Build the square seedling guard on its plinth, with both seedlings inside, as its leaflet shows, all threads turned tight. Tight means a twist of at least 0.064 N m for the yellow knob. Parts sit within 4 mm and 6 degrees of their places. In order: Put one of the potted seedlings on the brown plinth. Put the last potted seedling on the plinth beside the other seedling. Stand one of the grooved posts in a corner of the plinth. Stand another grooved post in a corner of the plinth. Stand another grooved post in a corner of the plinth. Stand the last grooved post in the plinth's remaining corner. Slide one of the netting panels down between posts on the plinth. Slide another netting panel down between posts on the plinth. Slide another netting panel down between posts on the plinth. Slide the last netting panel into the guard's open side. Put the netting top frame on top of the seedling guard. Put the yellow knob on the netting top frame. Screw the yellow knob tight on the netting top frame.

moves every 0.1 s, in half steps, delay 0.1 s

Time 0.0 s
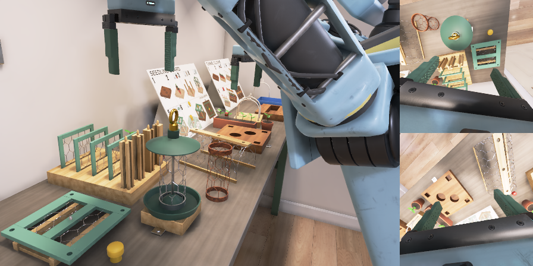C518 R538535480500600499428499431110e613491497 L474513384500600499428499431110e494473311

hold
R500502500 L500502500
Re500498500 Le499496498
R500502500e501492502 Le499490498
R500502500e503488500 L498502501e499484498
Re503486500 Le498480497
Re502482499 L500502500e498476497
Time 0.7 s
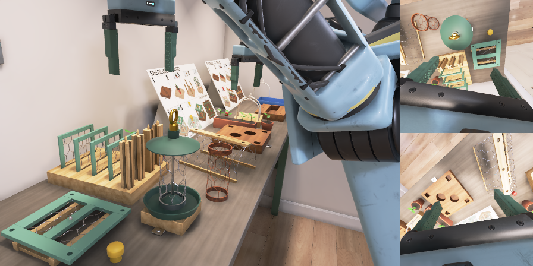C518 R538535480500600499428499431110e613489497 L474514384500600499428499431110e494470311

R498502501e502478499 Le498472497
Re503476498 L500504500e498468497
R500504500e504474495 Le499464498
Re502474493 Le500462500
Re501474492 Le500462500
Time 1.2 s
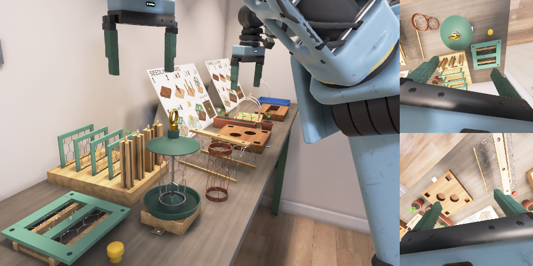C518 R538535480500600499428500431110e614482496 L474514384500600499428499431110e494461310

Re502472489 Le501460502
R500502500e501472484 Le504458505
Re501474482 Le505460506
R500500500e501476482 L500500500e506464505
R500500500e501480482 Le506470505
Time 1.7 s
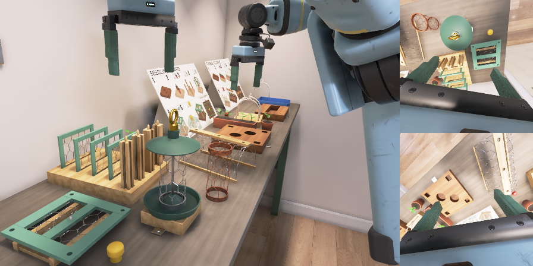C518 R538535480500600499428500431110e614474491 L474514384500600499428499431110e495450311

R500500500e501486484 L500500500e505476504
R500496500e502488486 L500496500e507482502
R500498500e501492492 Le504488502
R500496500e501494494
R500498500
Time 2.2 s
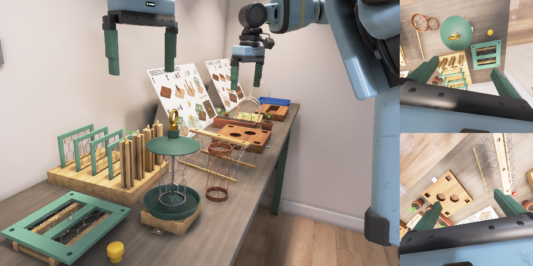C518 R538535480500600499428500431110e614472488 L474514384500600499428499431110e496445312

hold
hold
hold
L503498498
L522506496
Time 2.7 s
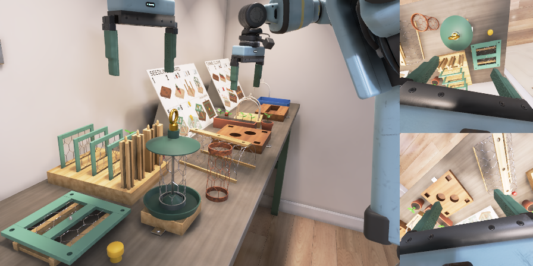C518 R538535480500600499428500431110e614472488 L474514384500600499428500431110e496445312

L542516493
L567526490
L585534487
L588536484
L579534486503498500500
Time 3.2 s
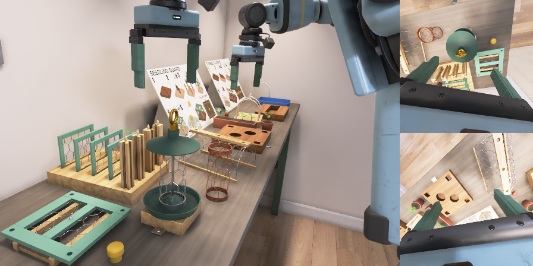C518 R538535480500600499428500431110e615472488 L490521381499600499428499431110e498444308

L560526490
L541516494
L520506497
hold
hold
